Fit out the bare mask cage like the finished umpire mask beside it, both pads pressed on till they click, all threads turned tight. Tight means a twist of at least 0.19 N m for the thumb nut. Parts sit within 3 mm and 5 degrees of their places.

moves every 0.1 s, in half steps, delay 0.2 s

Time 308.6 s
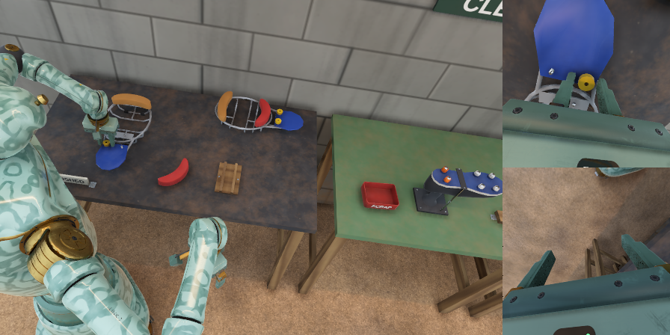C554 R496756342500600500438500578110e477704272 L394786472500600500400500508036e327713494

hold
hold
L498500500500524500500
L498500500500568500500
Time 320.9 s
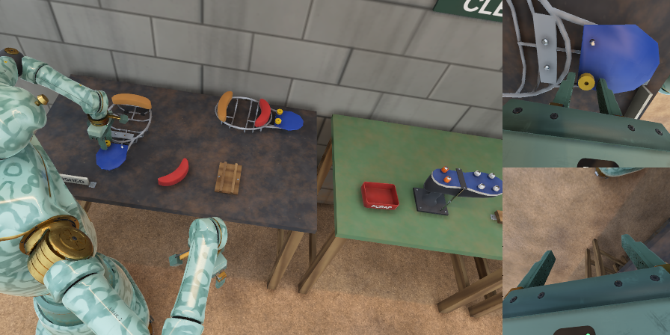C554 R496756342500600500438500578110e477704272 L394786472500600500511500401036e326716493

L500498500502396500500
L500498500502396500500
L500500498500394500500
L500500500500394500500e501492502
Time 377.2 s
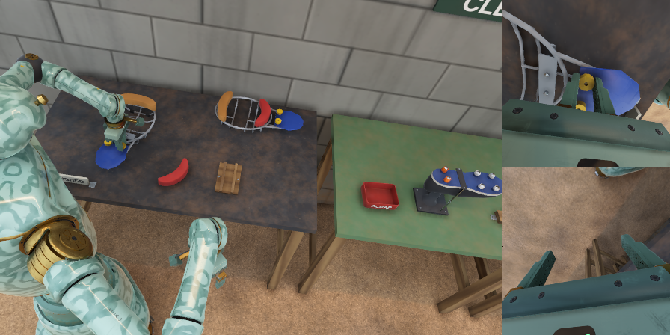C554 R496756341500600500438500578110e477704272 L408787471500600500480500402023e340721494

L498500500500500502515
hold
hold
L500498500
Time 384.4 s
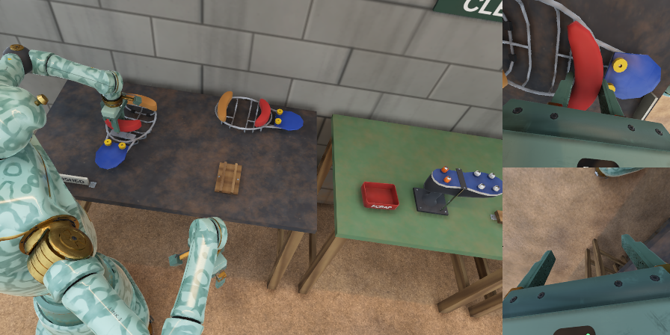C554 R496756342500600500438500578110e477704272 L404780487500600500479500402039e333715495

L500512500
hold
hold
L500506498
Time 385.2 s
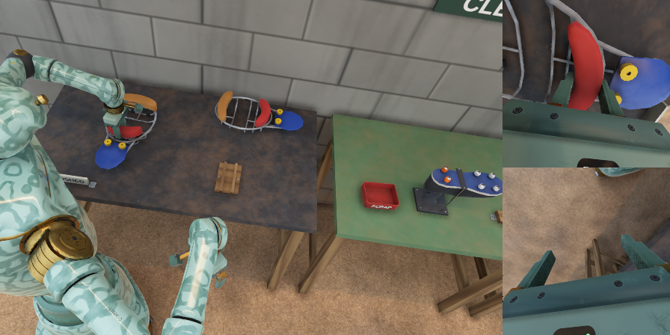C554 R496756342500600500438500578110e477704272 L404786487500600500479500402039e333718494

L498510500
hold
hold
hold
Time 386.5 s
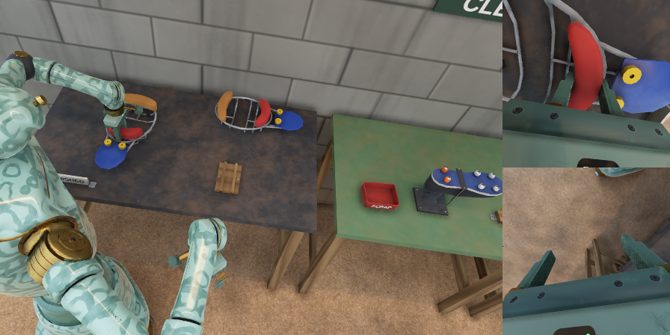C554 R496756341500600500438500578110e477704272 L404788487500600501479501402039e333719494

L499490498
L500488498
hold
hold
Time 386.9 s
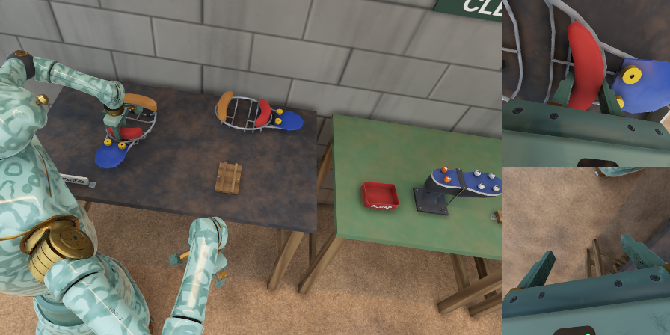C554 R496756342500600500438500578110e477704272 L404787487500600499479499402040e333718494

hold
L500500500
L498504500
L498504500
L498500500498500500519
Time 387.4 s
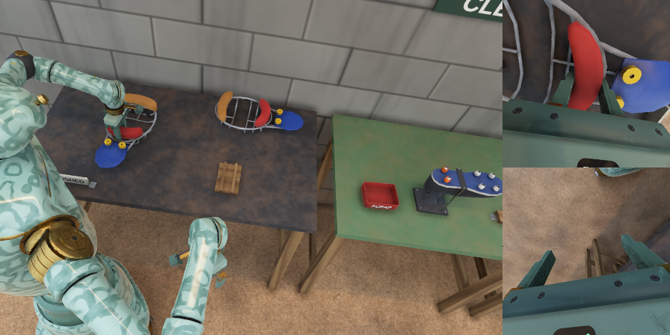C554 R496756342500600500438500578110e477704272 L404787487500600501479501402039e333719494

hold
hold
hold
hold
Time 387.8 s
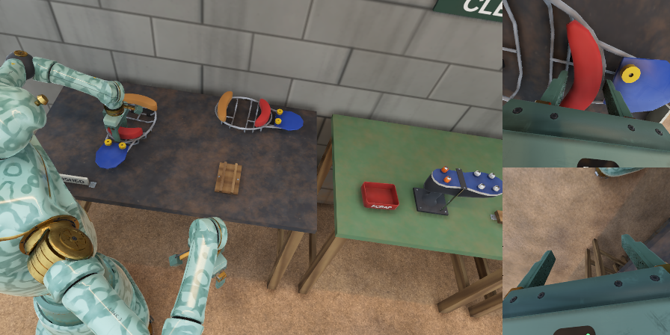C554 R496756342500600500438500578110e477704272 L404788487500600500479500402058e333719494

hold
L500478500
L500452500
L499428498
L498412493500498502512
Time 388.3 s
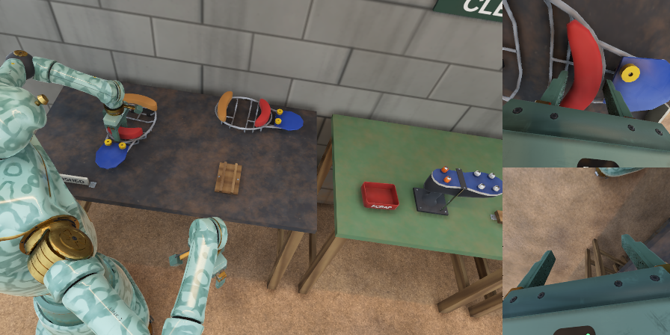C554 R496756342500600500438500578110e477704272 L404782487501600500479500402058e333716494

L495406478
L492406465
L487416453
L484428449
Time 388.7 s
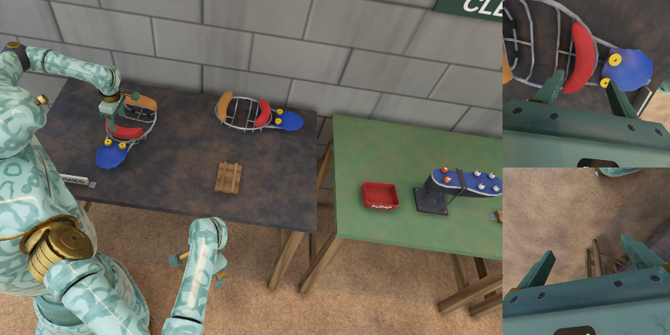C554 R496756342500600500438500578110e477704272 L403765484500600500480500402070e332708496

L487446455
L492464467
L496482483
hold
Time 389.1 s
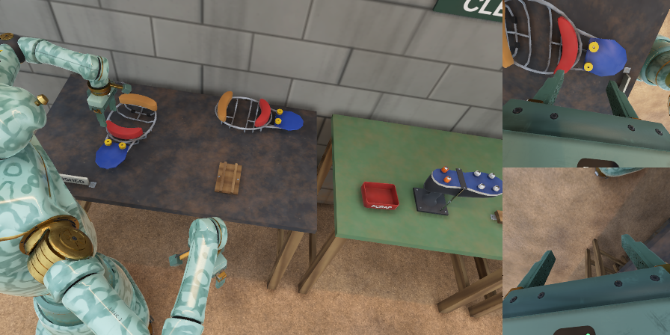C554 R496756342500600500438500578110e477704272 L400751474500600500480500402070e332702496

hold
hold
hold
hold
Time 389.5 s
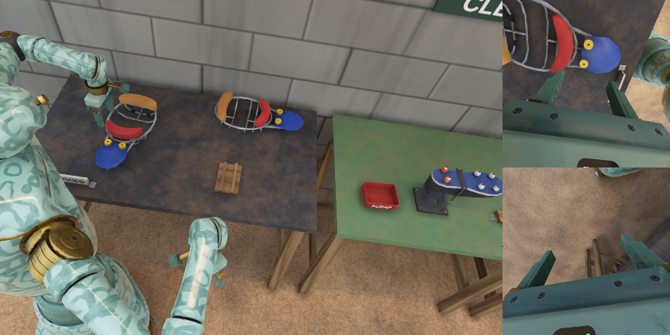C554 R496756342500600500438500578110e477704272 L400750472500600500480500402070e332702496

hold
hold
hold
hold
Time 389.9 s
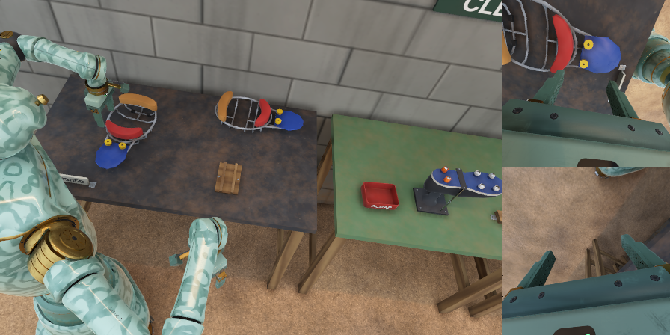C554 R496756342500600500438500578110e477704272 L400750472500600500480500402070e332702496

hold
hold
hold
hold
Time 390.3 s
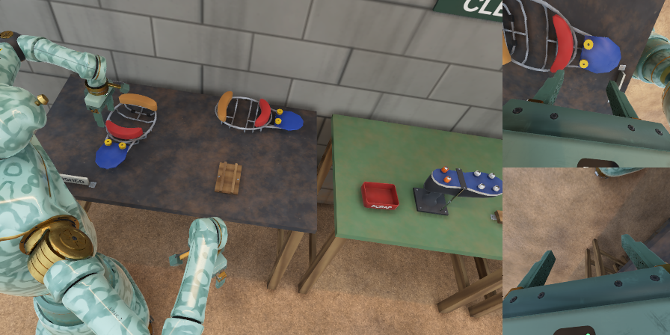C554 R496756342500600500438500578110e477704272 L400750472500600500480500402070e332702496

done
